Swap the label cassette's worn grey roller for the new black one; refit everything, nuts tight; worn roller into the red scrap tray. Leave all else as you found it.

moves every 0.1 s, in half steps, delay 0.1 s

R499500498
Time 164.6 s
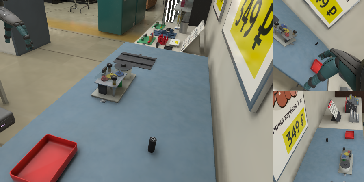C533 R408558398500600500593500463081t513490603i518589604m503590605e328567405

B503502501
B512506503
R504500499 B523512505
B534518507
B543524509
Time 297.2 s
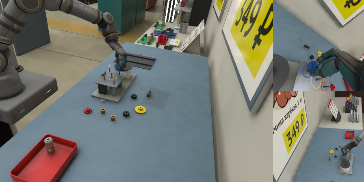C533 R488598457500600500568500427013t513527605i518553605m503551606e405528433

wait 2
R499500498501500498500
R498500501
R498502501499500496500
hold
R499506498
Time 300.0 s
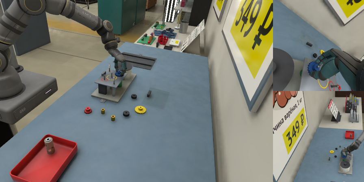C533 R488607457502600499568498427031t513517604i518561605m503561605e407530434

Rt500501500
R499490498
R499472498
R505456488t500501500i500499500m500499500
R515448473
R529460448
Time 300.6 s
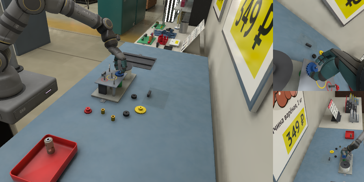C533 R488604457502600499568498427033t513517604i518562605m503562605e406529434

R546480425
R556506408501500502500
R560528401
R560542401
R560552403
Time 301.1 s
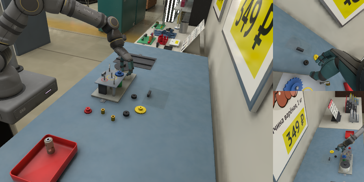C533 R497600442501600499568499427031t513517604i518561605m503561605e409530429

R558556403
R558556403502500499500
R555556406
R552554411
R542552428500500500500
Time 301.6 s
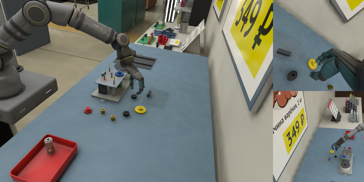C533 R509611424500600500568500427031t513517604i518561605m503561605e418537423

R530546450
R515536473
R507520488
hold
hold
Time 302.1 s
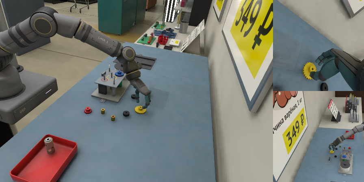C533 R516621412500600500568500427031t513517604i518561605m503561605e424545420

R499500498
hold
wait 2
R498508499
R498518499
R499524498
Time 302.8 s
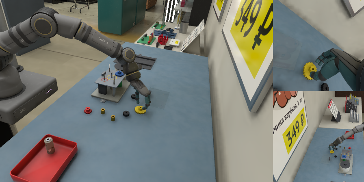C533 R516622412500600500568500427031t513517604i518561605m503561605e424545420

R500522500t500502500i500497500m500497500
R500516500t500505500i500495500m500495500
Ri500495500
R499504498t500504500i500494500m500495500
Rt500504500i500494500m500495500
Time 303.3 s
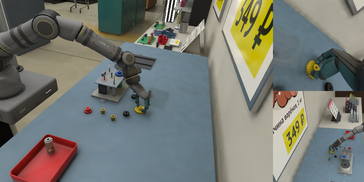C533 R516626412500600500568500427023t513521604i518557605m503557605e425546421

Rt500504500i500494500m500495500
Rt500504500i500494500m500495500
Rt500499500i500499500m500495500
Rm500495500
Rt500502500i500498499m500499500
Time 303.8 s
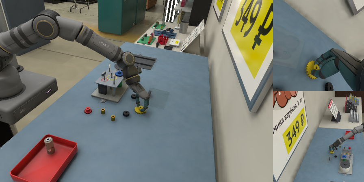C533 R516626412500600500568500427015t513523605i518551606m503550606e425547421

Rt500508498i500494498
Rt500511498i500493498m501500499
Rt500508498m501499499
Rt501508498m500497498
Rt501509498i499493498
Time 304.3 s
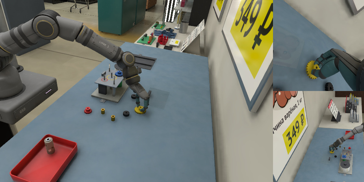C533 R516626412500600500568500427013t513524605i518550605m504550605e425547421

R499488498
R498470501
R488450509
R473432524e470456498
R459420540
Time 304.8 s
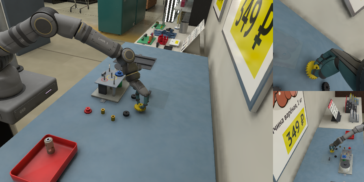C533 R515621413500600500568500427012t513524605i518550606m503549605e424545421

R443414551
R436412561
R431410567t501511497i499492497m501497499
R430414569t502512496i499491497
R428418570t502513496m501496499
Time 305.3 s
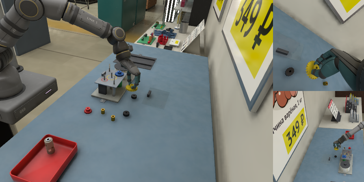C533 R503603425501600500568499427012t513525605i518549605m503550605e412532423

R423436573
R415462582
R415488582
R421508576
R439522558
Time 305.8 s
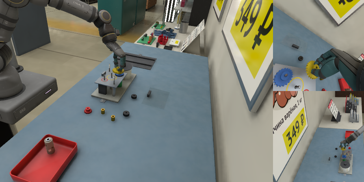C533 R488593440501600500568499427012t514525604i518550606m504550605e399523426

R461532538
R480530518
hold
hold
hold
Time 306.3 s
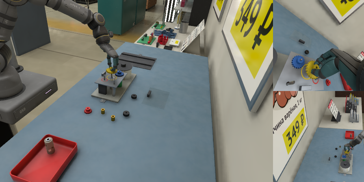C533 R479598449500600500568500427012t514525604i518550606m504550605e397522428

hold
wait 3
R499500498499500496500t500512497m500496498
R499502498498500494500
R499502498498500494500
R499504498
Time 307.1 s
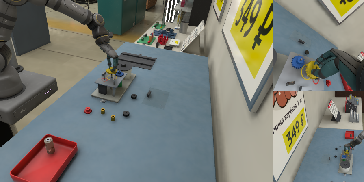C533 R479599448502600499568498427012t513525604i518550606m503549605e397522428

R499504498
R499508498
R501510498
R501510498
hold
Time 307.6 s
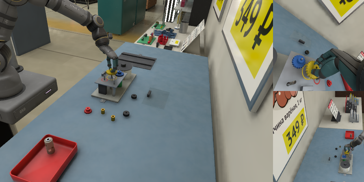C533 R480600448503600499568497427012t513525605i518549606m503549605e397522428

R499504498
hold
R499500498
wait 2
R499510498
R499520498
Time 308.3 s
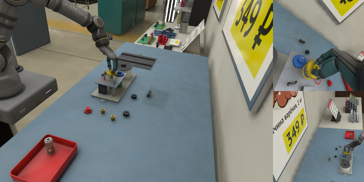C533 R479601448503600499568497427012t513525605i518549606m503549605e397522429

R499528498
R500526500t500509498i499493498m500497499
R501518498t500503499i500498499m500499499
R501510498t500499500i500501500m500501500
Rt500499500i500501500m500501500
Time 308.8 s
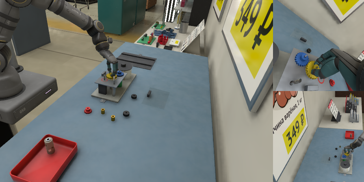C533 R479606449503600499568497427012t513525605i518550606m503549605e399523429

Rt500498500i500502500m500502500
R499500498t500498500i500502500m500503500
Rt500494500i500507500m500508500
Rt500490500i500510500m500510500
Rt500490499
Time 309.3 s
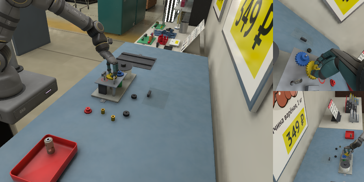C533 R480606448503600499568497427020t513521605i518554606m503554605e399523429

Rt500492499
Rt500497500
R499490498t500503500
R499472498t500505500
R498450492500502500500t500502500i500498499
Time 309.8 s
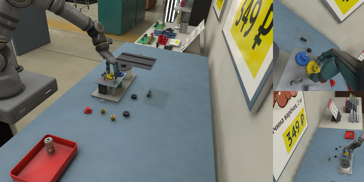C533 R479606448503600499568497427037t513512604i518562606m503562605e399523429

R492434479500506500500t500505500i499496499m500498500
R482436457500514500500t500502500i500499500m500499500
R468454430501524502500t500503500i500499500
R458482406501530502500t500501500i500502500
R454506392501536502500i500501500
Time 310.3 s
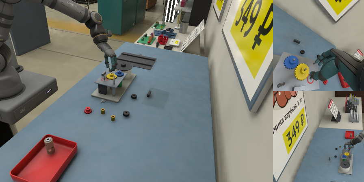C533 R477595443503600499563497422030t513518604i518560605m503560605e393520426

R453532390501536504500
R455552396501536504500
R458568402501532502500
R458578408501532502500
R461580411501530502500
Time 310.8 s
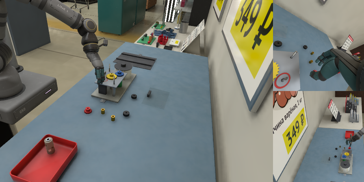C533 R467602421501600499542499409030t513518604i518561605m503560605e388518422

R462580415502528501500
R468572430502524501500
R478562452
R489544474500508500500
hold
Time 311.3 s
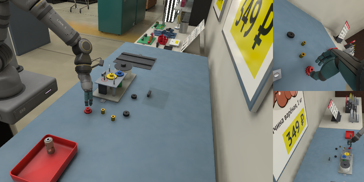C533 R460618405500600500524500403030t513518604i518561605m503560605e393519421

hold
R499502498
hold
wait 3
R502508499
R502518499
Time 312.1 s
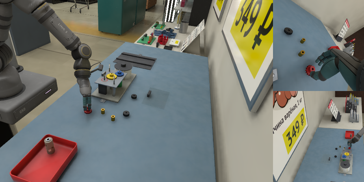C533 R459621404500600500523500403030t513518604i518561605m503560605e394520421

R499524498
R499524498t500502500i500497500m500497500
R499516498t500504500i500495500m500495500
R499510498i500495500
Rt500504500i500495500m500495500
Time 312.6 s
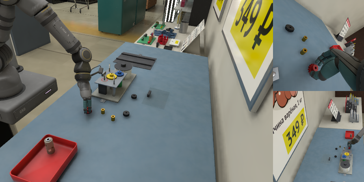C533 R459625404500600500523500403026t513520604i518559605m503558605e397521421

Rt500503500i500495500m500495500
Rt499503500i500495500m500495500
Rt499503500i500495500m500495500
Rt500504500i500495500m500495500
Rt500499500i500500499m500495500
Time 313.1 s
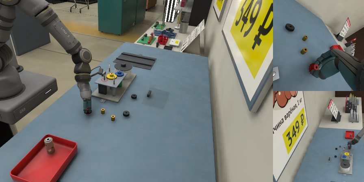C533 R459626404500600500523500403016t513523604i518552606m503552605e398521421

Rt500503499i500497499m500499499
Rt501508498i500495498m501499499
Rt501513497i499492498m501499499
Rt501510498i499494499
Rm500497499
